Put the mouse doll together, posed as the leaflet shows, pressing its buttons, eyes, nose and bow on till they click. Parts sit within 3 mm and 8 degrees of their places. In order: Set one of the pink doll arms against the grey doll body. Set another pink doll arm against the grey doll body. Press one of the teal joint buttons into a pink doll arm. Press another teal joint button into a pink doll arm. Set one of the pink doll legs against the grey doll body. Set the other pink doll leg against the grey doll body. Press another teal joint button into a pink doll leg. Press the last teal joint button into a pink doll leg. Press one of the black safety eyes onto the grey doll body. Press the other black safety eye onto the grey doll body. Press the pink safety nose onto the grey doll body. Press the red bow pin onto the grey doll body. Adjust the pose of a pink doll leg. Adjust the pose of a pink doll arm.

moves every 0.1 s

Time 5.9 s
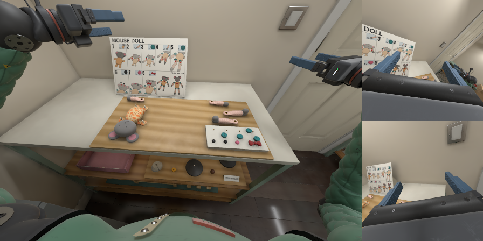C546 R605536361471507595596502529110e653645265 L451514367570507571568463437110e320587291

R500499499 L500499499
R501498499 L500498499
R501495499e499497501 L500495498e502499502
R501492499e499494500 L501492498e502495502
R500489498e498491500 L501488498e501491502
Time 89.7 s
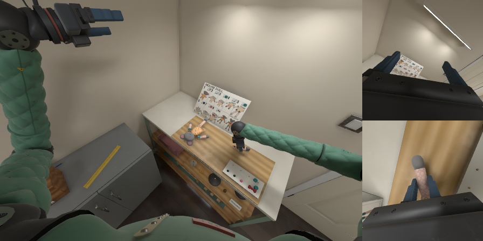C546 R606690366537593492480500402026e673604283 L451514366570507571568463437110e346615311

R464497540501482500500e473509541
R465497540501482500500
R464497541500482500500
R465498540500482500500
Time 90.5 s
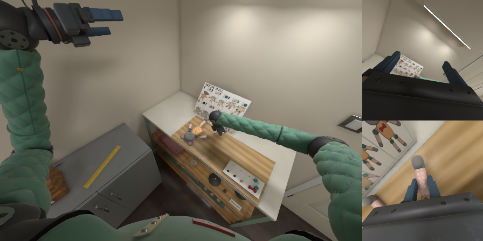C546 R576690401537592511531500405026e651609312 L451514366570507572568463437110e346614311

R466501539501483500500
R469502535500484501500e468499529
R474501530501486501500
R482500521501490500500
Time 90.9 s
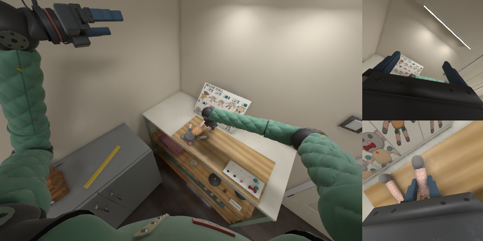C546 R564692415533592519551500414026e639608323 L451514366570507571568463437110e346614310

R488501512501493500500
R496499506
hold
R501498499
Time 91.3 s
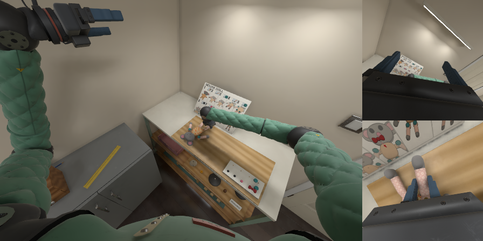C546 R562692417532592521554500416026e636608325 L451514366570507571568463437110e346614311

hold
hold
hold
R502499499
hold
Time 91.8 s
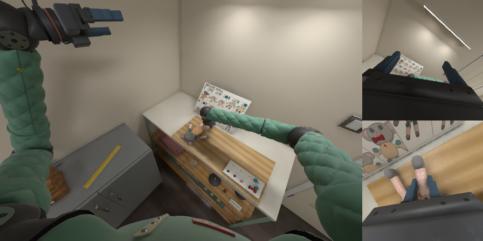C546 R562692417532592521554500416026e637608325 L451514366570507571568463437110e346614310

hold
hold
R501499499
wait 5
R500498497500502500500
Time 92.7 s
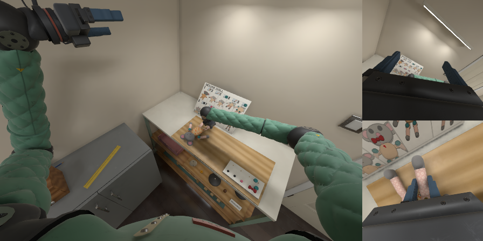C546 R562692417532592521554500416026e637608325 L451514366570507571568463437110e346614310

R499497495500504500500
R497497492500506500500
R496498491500507500500
R497500492500506500500
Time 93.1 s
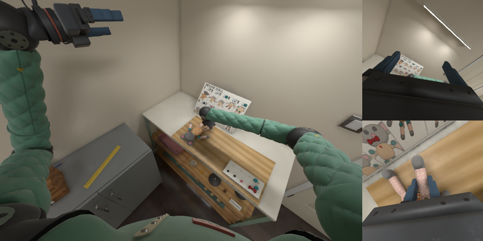C546 R561692415533592519549500413026e636610325 L451514366570507571568463437110e346614310

R498501494500504500500
hold
hold
hold
hold
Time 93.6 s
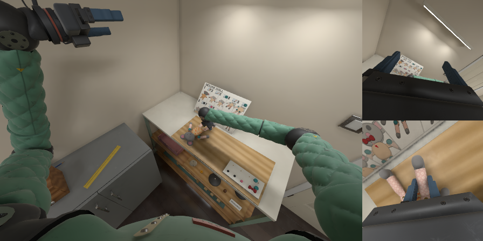C546 R560692414534592517544500410026e635610325 L451514366570507571568463437110e346614311

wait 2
R502498497500503500500
R504497494500506500500
R506498491500508500500
R507499490500509500500
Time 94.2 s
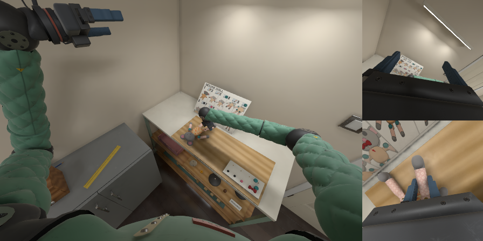C546 R561692412535592515539500408026e636611324 L451514366570507571568463437110e346614310

R506500492500508500500
R504500494500506500500
hold
R501499498
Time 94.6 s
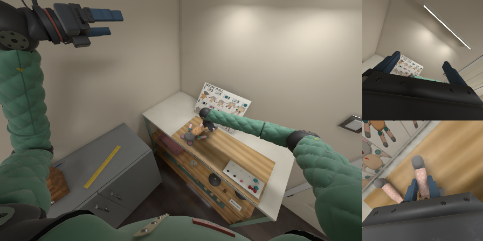C546 R563693410537592512530500404026e636612323 L451514366570507571568463437110e346614311

hold
hold
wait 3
R500498497500502501500
R499497494500504501500
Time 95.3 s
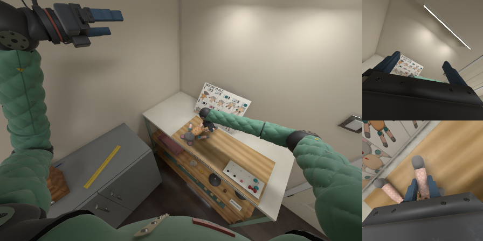C546 R563693410537592512529500404026e636612323 L451514366570507571568463437110e346614311

R499498491500505500500
R498499490500505500500
R498500491500505500500
R498500494
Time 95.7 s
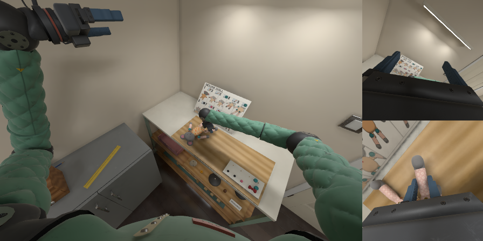C546 R562692406537593509522500402026e636614322 L451514366570507571568463437110e346614311

R499499497500502500500
hold
hold
hold
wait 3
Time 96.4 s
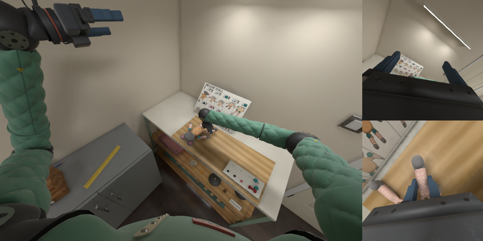C546 R561693406537593508520500402026e636614322 L451514366570507571568463437110e346614311

R501498501500498500500
R501497503500495500500
R502497508500492500500
R502497512501489500500
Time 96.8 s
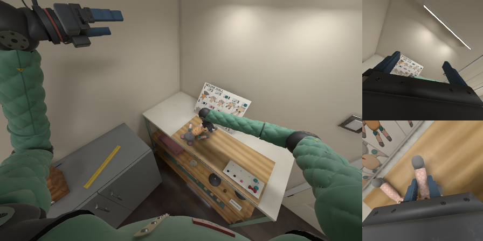C546 R562692408537592511528500404026e636613322 L451514366570507571568463437110e346614311

R501498515501486500500
R502499516500484500500
R502500516500485501500
R502500514500487501500
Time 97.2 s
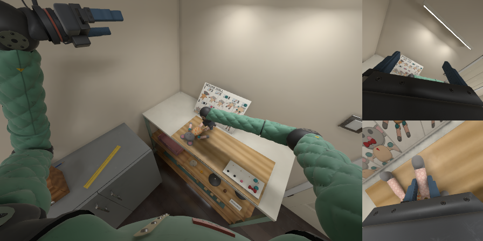C546 R562692415533593518548500412026e636610324 L451514366570507571568463437110e346614310

R501500509501491501500
R501500505501494500500
hold
hold
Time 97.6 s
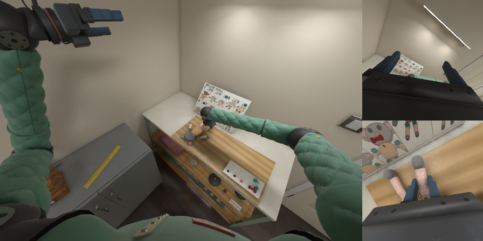C546 R562693417532592521554501416026e637609324 L451514366570507571568463437110e346614310

R500498499
hold
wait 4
R498500504e491499508
R496502509500499500500
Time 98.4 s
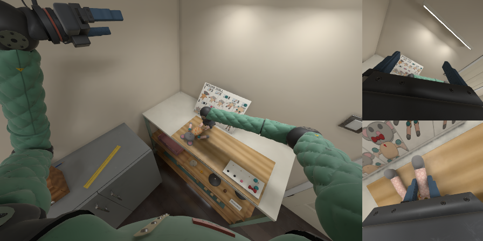C546 R561693419532592521554501416026e636609325 L451514366570507571568463437110e346614311

R495503510500498500500
R497504507
R499504504
R500504501
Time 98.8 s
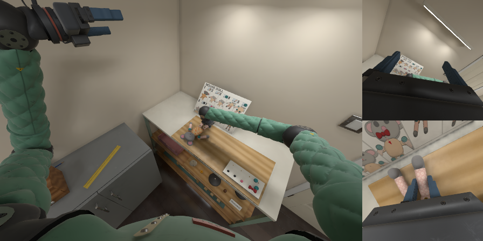C546 R560695422531592521556500417026e633609327 L451514366570507571568463437110e346614311

R500505499
R501506499
R501508499
R501508499
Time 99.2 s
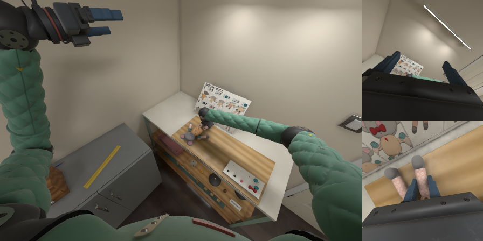C546 R560699422531592521556500417026e632611327 L451514366570507571568463437110e346614311

R500506499
R501503499
hold
hold
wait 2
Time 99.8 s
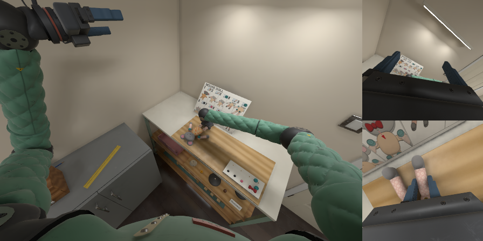C546 R560700422531592522556501417026e631612327 L451514366570507571568463437110e346614311

R501500499500500501515
hold
hold
hold
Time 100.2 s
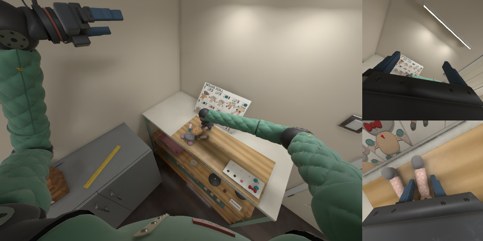C546 R560700422531593522556501417041e631612327 L451514366570507571568463437110e346614311

hold
hold
R500495499
R501491498
R502485497501499499500
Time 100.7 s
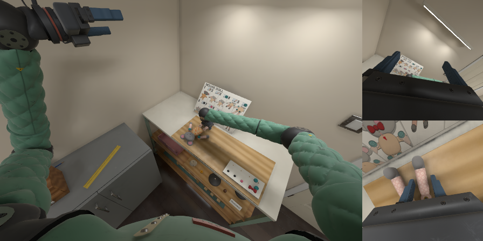C546 R560699422531593522556501417041e632611327 L451514366570507571568463437110e346614311

R504481494501498499500
R508477485501496498500
R513476475502493497494
R520480464504491495500
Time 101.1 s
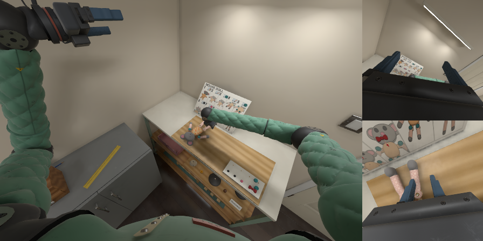C546 R564689414532591527562501422035e639607324 L451514366570507571568463437110e346614311

R524483455505490495500
R526488451505490495500
R526491451504490495500e534488471
R525494451504490495500e532487471
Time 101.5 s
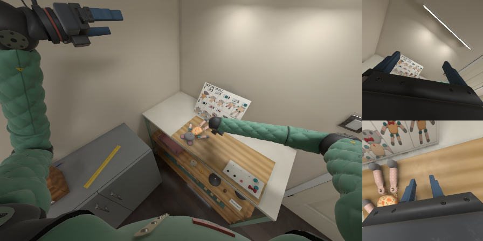C546 R574685395534586538573501432035e656602311 L451514366570507571568463437110e346614311

R525495451505489495500
R526497450505489495500
R526497450506489495500
R526498449506490496500
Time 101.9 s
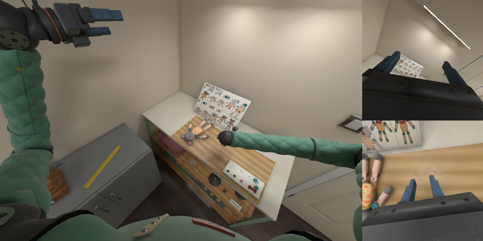C546 R584684374533580551583501445035e670597295 L451514366570507571568463437110e346614311

R526499449506490496500
R525499451506490496500
R524501451506489496500
R524502450506489497500e522484455
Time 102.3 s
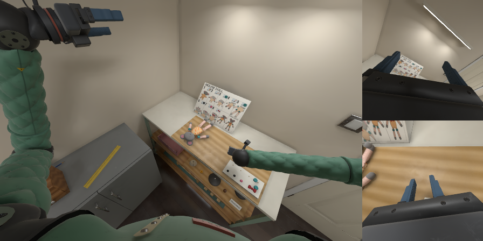C546 R593684356529574561590500456035e682592275 L451514366570507571568463437110e346615311

R523503451507490497500e520483456
R523503452507490498500
R524505450507489498500
R523506451507489498500
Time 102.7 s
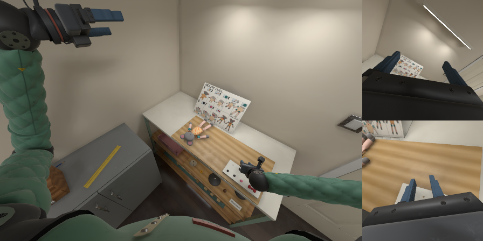C546 R604686334520566573596501473035e690584255 L451514367570507571568463437110e346615312

R523507451507490498500
R520507456506491498500
R517508462505492499500
R512506473504494499500
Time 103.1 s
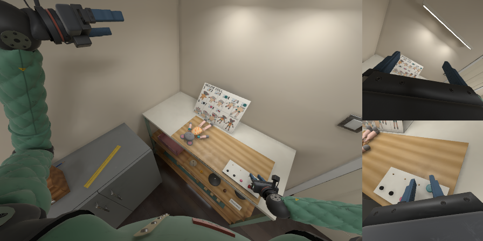C546 R611689318513560579599500484035e694576238 L451514367570507571568463437110e346615312

R508504483503496499500
R503501492
hold
hold
hold
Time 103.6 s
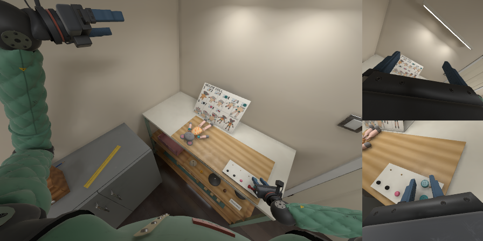C546 R614690314510558581599500488035e694574235 L451514367570507571568463437110e346615312

hold
hold
R498499499
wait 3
R500502502
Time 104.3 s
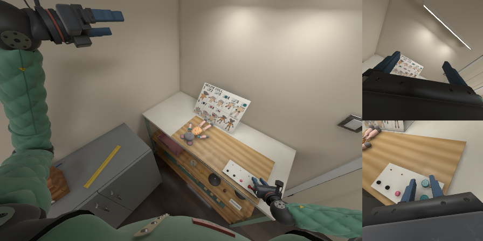C546 R613690314510558581599500488035e694574235 L451514367570507571568463437110e346615312

R502507504
R501508504
R500507502
R499506500
